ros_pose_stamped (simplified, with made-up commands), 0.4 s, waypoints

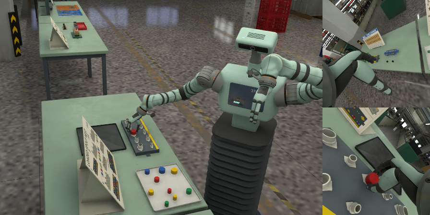R 228 -596 47, 0 1 -100, 74 -68 0, 30, tips 13 17 104, 17 61 106, 3 59 105. L 523 120 484, 0 0 -100, -100 0 0, 81, tips 13 10 103, 18 -89 104, 3 -90 105. Base. Camera 1697 282 1056, -81 -39 -44, -45 89 4
right_pose: {position: {x: 0.2277, y: -0.5963, z: 0.0466}, orientation: {x: -0.915, y: -0.403, z: -0.003, w: 0.002}}
right_gripper: {position: 0.0304}
right_thumb: {thumb_x: 0.0126, thumb_y: 0.0167, thumb_z: 0.1045}
right_index: {index_x: 0.0174, index_y: 0.0609, index_z: 0.1055}
right_middle: {middle_x: 0.0035, middle_y: 0.0585, middle_z: 0.1052}
left_pose: {position: {x: 0.5226, y: 0.1202, z: 0.4841}, orientation: {x: -0.707, y: 0.707, z: 0.001, w: 0.001}}
left_gripper: {position: 0.0806}
left_thumb: {thumb_x: 0.0127, thumb_y: 0.0103, thumb_z: 0.1033}
left_index: {index_x: 0.0178, index_y: -0.0890, index_z: 0.1043}
left_middle: {middle_x: 0.0035, middle_y: -0.0895, middle_z: 0.1052}
base: {forward: 0.0000, left: 0.0000, turn_left: 0.000}

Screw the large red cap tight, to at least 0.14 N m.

right_pose: {position: {x: 0.2278, y: -0.5966, z: 0.0442}, orientation: {x: -0.992, y: -0.124, z: -0.003, w: -0.002}}
right_gripper: {position: 0.0120}
right_thumb: {thumb_x: 0.0142, thumb_y: 0.0349, thumb_z: 0.1004}
right_index: {index_x: 0.0178, index_y: 0.0478, index_z: 0.1026}
right_middle: {middle_x: 0.0034, middle_y: 0.0537, middle_z: 0.1032}
left_pose: {position: {x: 0.5226, y: 0.1201, z: 0.4842}, orientation: {x: -0.707, y: 0.707, z: 0.001, w: 0.000}}
base: {forward: 0.0000, left: 0.0002, turn_left: 0.001}
